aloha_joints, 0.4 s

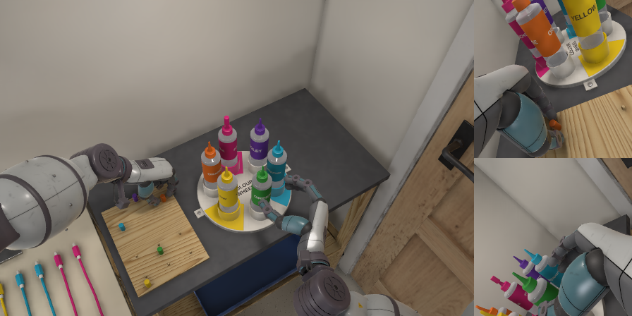R joints 23 16 -50 126 -56 -70 142, 579 45 962, 83 51 -20, 52 -85 -1, 63, tips 21 16 153, 34 99 154, 9 99 154. L joints 109 58 -119 89 125 -32 -54, 711 325 829, -2 -1 -100, -50 86 0, 9, tips 21 -37 153, 23 -79 154, 8 -54 93. Torso joints 495. Base. Camera 129 215 1757, 58 -10 -81, -18 -98 -1
[1.908, 1.019, -2.078, 1.554, 2.176, -0.550, -0.944, 0.08, 0.021, -0.037, 0.153, 0.023, -0.079, 0.154, 0.008, -0.054, 0.093, 0.405, 0.276, -0.880, 2.200, -0.977, -1.219, 2.487, 0.53, 0.021, 0.016, 0.153, 0.034, 0.099, 0.154, 0.009, 0.099, 0.154, 0.495, 0.000, 0.000, 0.000]

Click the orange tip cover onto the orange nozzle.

[1.909, 1.019, -2.078, 1.556, 2.176, -0.550, -0.944, 0.03, 0.021, -0.041, 0.153, 0.023, -0.076, 0.154, 0.008, -0.054, 0.093, 0.406, 0.276, -0.880, 2.200, -0.977, -1.219, 2.486, 0.53, 0.021, 0.016, 0.153, 0.034, 0.099, 0.154, 0.009, 0.100, 0.154, 0.495, 0.000, 0.000, 0.000]
